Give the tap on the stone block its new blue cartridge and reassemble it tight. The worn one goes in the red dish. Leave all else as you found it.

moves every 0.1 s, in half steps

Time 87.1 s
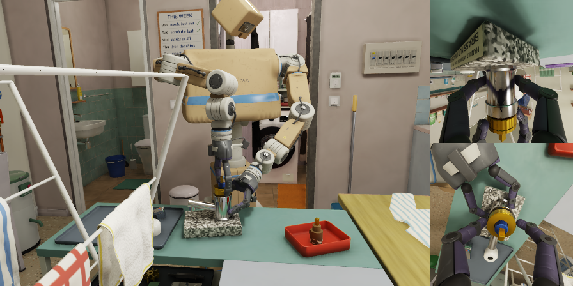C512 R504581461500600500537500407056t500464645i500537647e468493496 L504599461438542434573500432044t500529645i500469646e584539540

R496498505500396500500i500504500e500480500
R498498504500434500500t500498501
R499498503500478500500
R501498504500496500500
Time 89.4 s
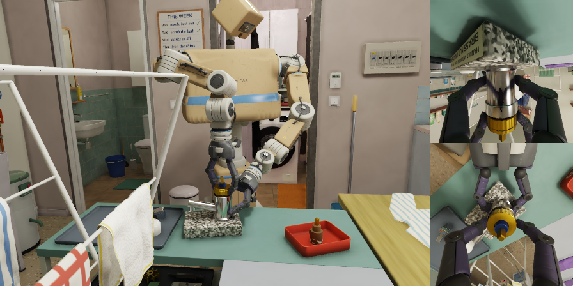C512 R503581461500600500571500429044t500470646i500531646e468490496 L504599461438542434573500432044t500529645i500469646e584540540

R499496503500532500500
R499496503500554500500
R498496501498544501500
R499496503500518500500
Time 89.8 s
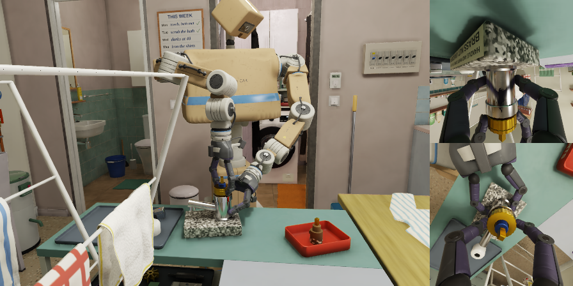C512 R503581460500600500549500413043t500470646i500530646e468492496 L504599461438542434573500432044t500529645i500469646e584539540

hold
hold
R501496504500540500500
R501498504500574500500
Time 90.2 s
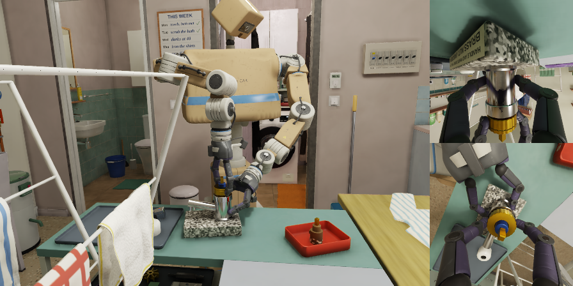C512 R504581460500600500533500406044t500470646i500530646e468492496 L504599461438542434573500431044t500529645i500469646e584539540

R498498504500556500500
R499498506500524500500
hold
hold
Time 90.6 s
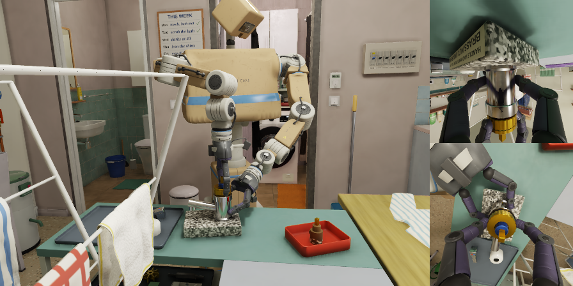C512 R504581461501600500516500401043t500471646i500530646e468494496 L504599461438542434573500431044t500529645i500469646e584539540

R494498502499524503500
R494498502499542503500
R491498501501532502500
R492498503500514500500
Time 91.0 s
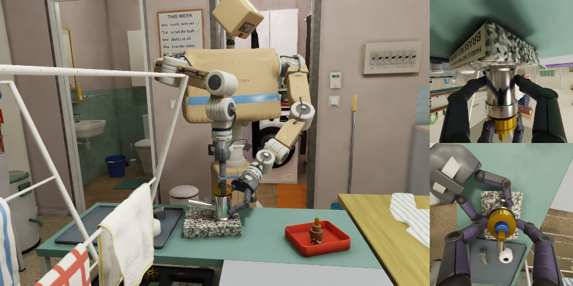C512 R504581461501600500498500400043t500470646i500530646e469495496 L504599461438542434573500431044t500529645i500469646e584539540

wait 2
Rt500525491i500463485
R496496501t500509498i500486497
Rt500499500i500501500
R497494502500500500500t500497500i500503500
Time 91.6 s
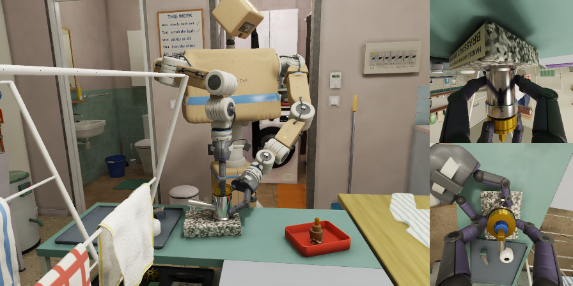C512 R504581460500600500497500400046t500468646i500531646e468495496 L504599461437542434572500431044t500529645i500469646e584539540

R498480504500494500500t500496500i500505500e500480500
R498462504500488500500t500493500i500509500e499464498
R499438503500480500500t500493500i500507500e500448500 Le494502502
R495426503500472500500i500505500e495432503
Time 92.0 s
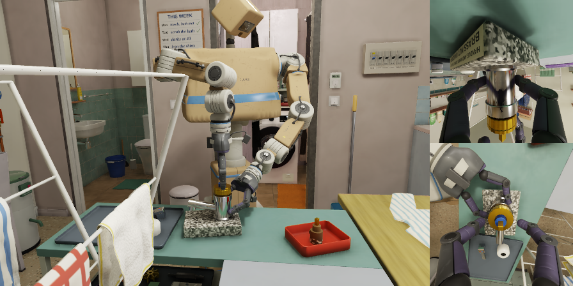C512 R504573460501600500505500400061t500461646i500538646e467487496 L504599461438542434573500431044t500529645i500469646e583539541

R473442504501468502500t500495500i500506500
R448470499501468502500t500496500
R425506496500468500500
R412534495500468500500
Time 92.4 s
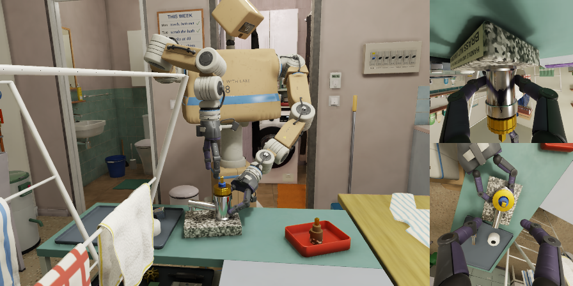C512 R494567459500600500529500404071t500456646i500543647e457479495 L504599461438542434573501432044t500529645i500469646e584540540

R407544496500468500500
R406544494500468500500
R406544494500470500500
R409542494501470502500e452516504
